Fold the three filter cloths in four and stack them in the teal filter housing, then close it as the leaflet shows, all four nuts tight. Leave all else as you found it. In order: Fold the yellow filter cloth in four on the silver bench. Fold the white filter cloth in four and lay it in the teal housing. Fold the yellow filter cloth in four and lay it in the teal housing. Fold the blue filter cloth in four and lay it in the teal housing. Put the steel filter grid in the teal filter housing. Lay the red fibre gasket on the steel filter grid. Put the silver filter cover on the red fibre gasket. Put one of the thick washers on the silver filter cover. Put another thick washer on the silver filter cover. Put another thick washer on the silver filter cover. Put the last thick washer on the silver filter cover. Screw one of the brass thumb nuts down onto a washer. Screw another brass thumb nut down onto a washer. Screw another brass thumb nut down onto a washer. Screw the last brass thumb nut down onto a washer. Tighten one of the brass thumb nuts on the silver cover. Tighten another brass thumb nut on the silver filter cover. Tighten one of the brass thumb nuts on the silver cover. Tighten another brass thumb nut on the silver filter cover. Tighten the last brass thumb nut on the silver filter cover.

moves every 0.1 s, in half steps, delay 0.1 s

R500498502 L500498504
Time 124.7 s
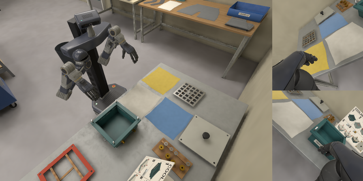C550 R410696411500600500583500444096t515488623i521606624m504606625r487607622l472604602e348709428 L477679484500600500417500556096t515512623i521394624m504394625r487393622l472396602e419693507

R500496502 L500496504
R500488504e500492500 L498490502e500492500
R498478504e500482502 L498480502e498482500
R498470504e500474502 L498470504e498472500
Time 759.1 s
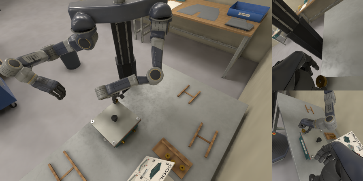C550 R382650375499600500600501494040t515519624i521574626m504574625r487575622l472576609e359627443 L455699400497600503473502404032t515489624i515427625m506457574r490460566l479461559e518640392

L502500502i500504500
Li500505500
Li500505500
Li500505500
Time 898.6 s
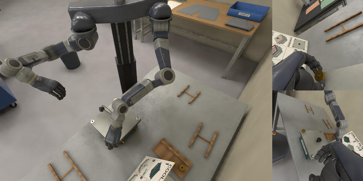C550 R382650376499600500600501494040t515519624i521574626m504574625r487575622l472576609e359627443 L456700324500600500541500591023t515473624i524434626m506435626r490460566l478461560e533643392

Lt504467486i497520493m499517492r500500497l501500497
Lt504467486i497520493m499517493r500500497
Lr500500497l501500497
Lr500500497
Lr500500497l500500498
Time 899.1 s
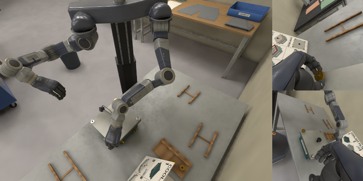C550 R382650375499600500600501494040t515519624i521574626m504574625r487575622l472576609e359627443 L456700324500600500541500591020t515471624i523435626m505437625r490460561l479461556e533643392

Ll500500498
Lr500499497l500500498
hold
hold
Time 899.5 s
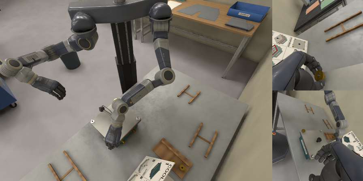C550 R382650375499600500600501494040t515519624i521574626m504574625r487575622l472576609e359627443 L456700324500600500541500591020t515471624i523435626m504438625r491460558l479461553e533643392

Lm501515493r499499499l500499499
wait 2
L502498504500504498500r500499499l500499499
L500498504500510498500
L500498504500512500500
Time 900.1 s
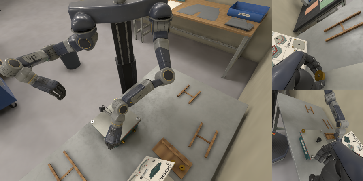C550 R382650375499600500600501494040t515519624i521574626m504574625r487575622l472576609e359627443 L456700324501600500543500590020t516471624i523435626m506437625r490458556l478459551e533642392

L500498504500512502500
L500498504500512500500
L500498504500512500500t501467485i498521492r500499500l500499500
L500498504500512500500
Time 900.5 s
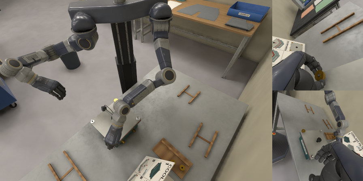C550 R382650375499600500600501494040t515519624i521574626m504574625r487575622l472576609e359627443 L456700324501600500550500586020t517471624i523435626m506438625r490458556l478459551e534642392

L500498504500512500500
L500498504500512500500
L500496504500512500500
L500496504500512500500
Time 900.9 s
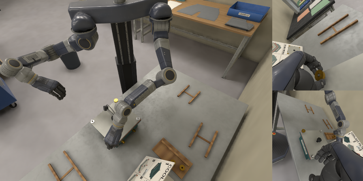C550 R382650375499600500600501494040t515519624i521574626m504574625r487575622l472576609e359627444 L456700324501600500557500582019t518470624i525436625m505438625r490457556l478458551e534642392

L498496504500512502500t498468486
L498496504500508502500
hold
hold
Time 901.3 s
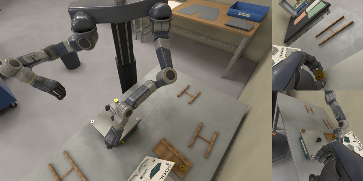C550 R382650375499600500600501494040t515519624i521574626m504574625r487575622l472576609e359627444 L457700324500600500562500578019t519470624i525436625m505438625r490457556l478458551e535642392

L496498506500504500500
L494498508500506500500t496468486
L492496510
L492496510500504500500
L490498512500506500500
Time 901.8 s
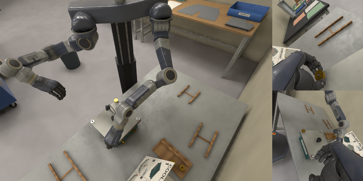C550 R382650375499600500600501494040t515519624i521574626m504574625r487575622l472576609e359627444 L456700324501600500563500577019t518470624i525436625m505438625r490457556l478458551e535642392

L489498514500506502500
L489496514500506502500
L487496515
L487498515500506500500
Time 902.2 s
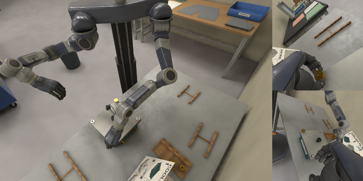C550 R383650375499600500600501494040t515519624i521574626m504574625r487575622l472576609e359627444 L456700324501600500565500576019t517470624i525436625m505437625r490457556l478458551e535642392

Lt497468486m501516493
L487496515502504502500
hold
hold
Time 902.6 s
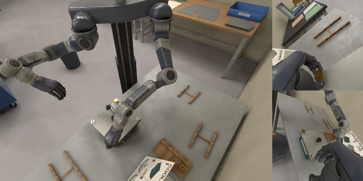C550 R383650375499600500600501494040t515519624i521574626m504574625r487575622l472576609e359627444 L456700324501600500566500575019t515470624i525437625m505437625r490457556l478458551e535642392

L489498514500508502500
L489498516500512502500
L489496516502514502500
L489496516502514502500
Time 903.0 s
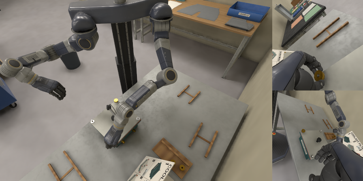C550 R383650375499600500600501494040t515519624i521574626m504574625r487575622l472576609e359627444 L456700324501600499568500574019t515470624i525437625m505437625r490457556l478458551e535642392

L489498516502514502500e496492496
L489498518500514502500
L489496518500516500500
L487496519502516500500
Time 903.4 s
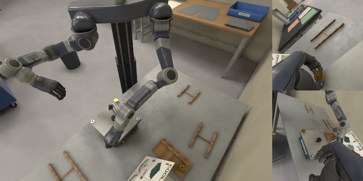C550 R383650375499600500600501494040t515519624i521574626m504574625r487575622l472576609e359627444 L456700324501600499574500567019t515470624i525437625m505437625r490457556l478458551e535641392

L487498519502514502500
L489496520502514502500
hold
hold
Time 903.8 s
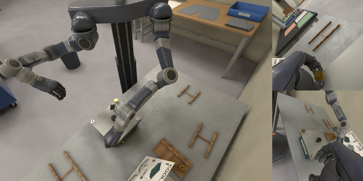C550 R383650375499600500600501494040t515519624i521574626m504574625r487575622l472576609e359627444 L456700324501600499579500561019t515470624i525437625m505436626r490457556l478458551e535641391

hold
L489498520502510502500
L489498520502516502500
L489498520502516500500
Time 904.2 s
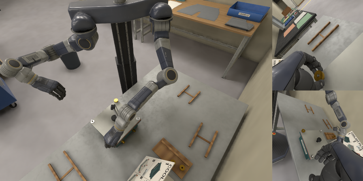C550 R382650375499600500600501494040t515519624i521574626m504574625r487575622l472576609e359627444 L456700324500600499580500560019t515470624i525438625m505436625r490457556l478458551e535641391

L489498520502516500500
L489496522502516500500
L489496522502518502500
L489498522504518502500t504467486i496517494m501518492
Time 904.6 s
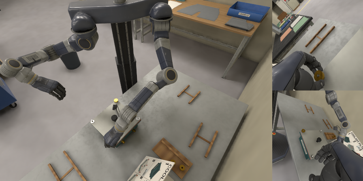C550 R382650375499600500600501494040t515519624i521574626m504574625r487575622l472576609e359627444 L456700324501600499585500553019t515470624i525437625m505436626r490457556l478458551e535640391

L489498524502516500500
L497496516500514500500t507467485i497512495m500520490
L496498512502514500500
L498498510502514500500i499503499m498523489
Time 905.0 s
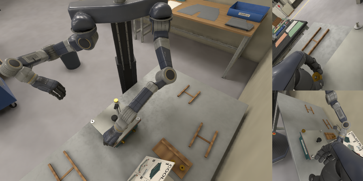C550 R382650376499600500600501494040t515519624i521574626m504574625r487575622l472576609e359627444 L455700326500600499590500543015t512469623i522446622m507433626r490457556l478458551e534640391

L498496510502512500500
L506496500500506500500t502478489i499508497m497521490
Lt502487495i498514495m500515493
Li498516494m498514493
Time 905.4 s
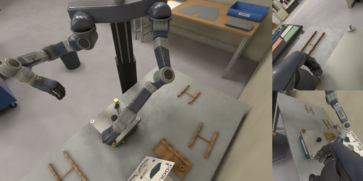C550 R381650376500600500600500494040t515519624i521574626m504574625r487575622l472576609e359627444 L453700328500600500594500535000t517448616i522443624m507444623r490457556l478458551e532640391

Lt501487494i498516494m496514494
Lt502486493i498517493m498516493
Li497517493m500517492
L502498502500500500500t503486492
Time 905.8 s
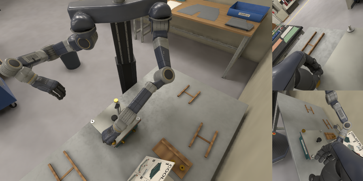C550 R382650376499600500600501494040t515519624i521574626m504574625r487575622l472576609e359627444 L453699328499600500594501535000t516448617i524445624m505443625r490457556l478458551e532640391

Lt504486493i496515494m501518491
Lt503486492
Lt503486491
L510500502t503485490i496515494m500517491
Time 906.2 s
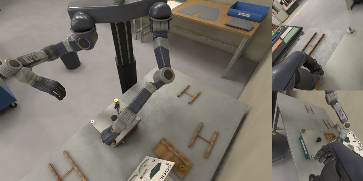C550 R382650375499600500600501494040t515519624i521574626m504574625r487575622l472576609e359627443 L452699328499600500594501535000t516447618i525448624m505446625r490457556l478458551e531640391

Lt502485490i496514494
L508498504t501493495i496506497m500512493r500500501l501501501
L506492506t498515504i500489503m500496498r500503503l500500503
L504490506t497534507i501473505m500481500r500503506l501502507
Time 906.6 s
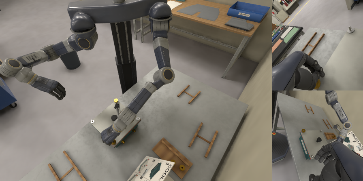C550 R382650375499600500600501494040t515519624i521574626m504574625r487575622l472576609e359627444 L452699328499600500594501535000t517444616i525455622m506447625r490457556l478458551e531640391

L504488504t497538507i503473505r500501505l500501504
L502486504t498532506i502479502m501482502r500500504l500501502
L502484504i499491499r500500502l500500502
L500484502i498496499r500500502
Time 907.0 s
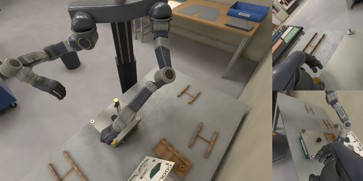C550 R383650376499600500600501494040t515519624i521574626m504574625r487575622l472576609e359627444 L453697329499600500594501535037t513480623i527427628m506428625r490459562l478460557e532639390

L502486502t501501501i498499499r500500502
L502490504r500500502
Li499500499r500500502l500501501
L502496502500498500500t501499501i499500499
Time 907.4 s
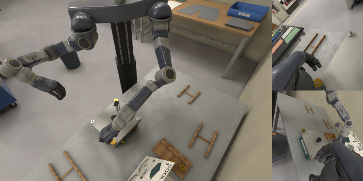C550 R382650375499600500600501494040t515519624i521574626m504574625r487575622l472576609e359627444 L453694329499600500594500535045t514484624i525424626m507424625r490460565l478460558e533639390

L502498502500496500500l501501501
L502498502500492500500
L504498500500490500500
L506498500500488500500
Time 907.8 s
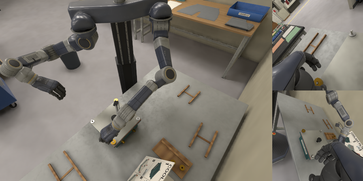C550 R382650376499600500600501494040t515519624i521574626m504574625r487575622l472576609e359627444 L453694329500600500593500537044t515483624i524424625m507424625r490460566l479461560e533639390

L506498500500486500500
L506498500498484500500
L506500500498482500500
L506500498500480500500
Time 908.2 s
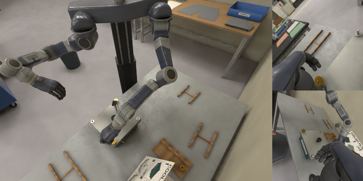C550 R382650375499600500600501494040t515519624i521574626m504574625r487575622l472576609e359627444 L454694328500600500588500548044t515483625i524424625m507424625r490460566l479461560e535639391

L506498496500478500500
L508498496500476500500e506496498
L510498498500474500500
L510496496500472500500
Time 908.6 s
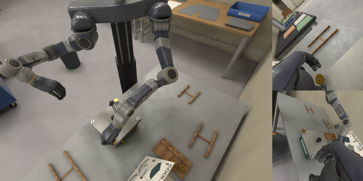C550 R382650375499600500600501494040t515519624i521574626m504574625r487575622l472576609e359627444 L455694327500600500579500562044t515483625i524424625m507424625r490460566l479461560e536640391

L508498496500472498500
L508500496500470498500
L508498496500468500500
L510498496498466500500
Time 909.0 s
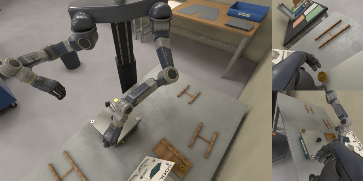C550 R382650376499600500600501494040t515519624i521574626m504574625r487575622l472576609e359627444 L456694325500600500563500577044t515483625i524424625m507424625r490460566l479461560e537640391

L512498494498464500500
L508500498500474500500
hold
L502498502
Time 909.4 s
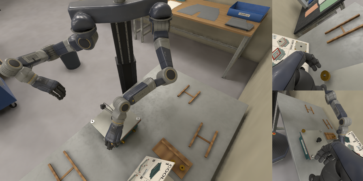C550 R382650376499600500600501494040t515519624i521574626m504574625r487575622l472576609e359627444 L458694323500600500543500590044t515483625i524424625m507424625r490460566l479461560e535641392

L502498502
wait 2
L500500504
L498504504
L498508504
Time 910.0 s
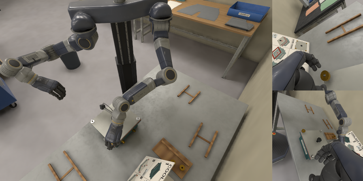C550 R382650375499600500600501494040t515519624i521574626m504574625r487575622l472576609e359627444 L458694323500600500543500590044t515483625i524424625m507424625r490460566l479461560e535641392

L498510504
L498512504
L500512502500502500500
L502512502
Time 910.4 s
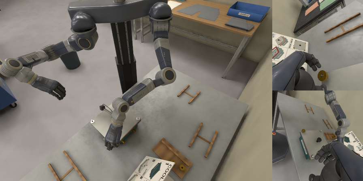C550 R382650375499600500600501494040t515519624i521574626m504574625r487575622l472576609e359627444 L457697324500600500543500590044t515483625i524424625m507424625r490460566l479461560e534642392

L502510504e498496498
L500508504
L502504502
hold
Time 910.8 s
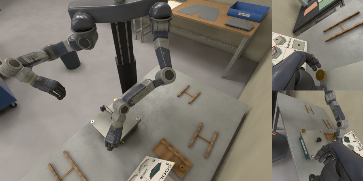C550 R382650375499600500600501494040t515519624i521574626m504574625r487575622l472576609e359626444 L457699324500600500544500590044t515483625i524424625m507424625r490460566l479461560e534642392

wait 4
L500498502
hold
hold
hold
Lt500495500i500505500m500505500
hold
Lt500495500m500505500
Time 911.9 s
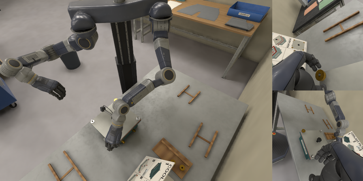C550 R382650375499600500600501494040t515519624i521574626m504574625r487575622l472576609e359626444 L457699324500600500544500590039t515481625i524426625m507427625r490460566l479461560e533642392

Lt500495500i500504500m500505500
Lt500496500i500504500m500505500
Lt500495500i500504500m500505500
Lt500495500i500504500m500505500
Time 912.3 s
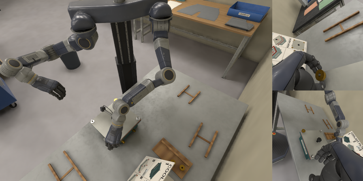C550 R382650375499600500600501494040t515519624i521574626m504574625r487575622l472576609e359626444 L457699324500600500544500590028t515475625i524431625m507433625r490460566l479461560e533642392

Lt500495500i500504500m500505500
Lt500493498i499503499m499503499
Lt502480493i498509497m499508496r500500497l500500498
Lt504468487i498515495m499514493l500500497
Lt505466485i498517494m499516492r500500497l501500497
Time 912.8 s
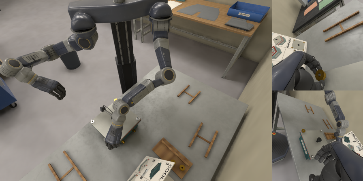C550 R382650375499600500600501494040t515519624i521574626m504574625r487575622l472576609e359626444 L457700324500600500544500590021t514471624i524434625m506436625r490460565l479461559e533642392

Lt505466485i497518494m499517492r500500497l501499497
Lt505470488i497517495m500513495r500500497
Lt506474490i497516495m501508497r500500497l500500498
Lt506473489i497517494m501509496r500500497l500500498
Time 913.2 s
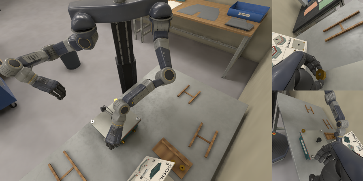C550 R382650375499600500600501494040t515519624i521574626m504574625r487575622l472576609e359626444 L457700324500600500544500590017t513469623i525434625m505440624r491460561l479460555e534642392

Lt507469487i497519494m500511495l500500498
Lt507467485i496520493r500499497l500499498
Ll500499498
Lr499499498
hold
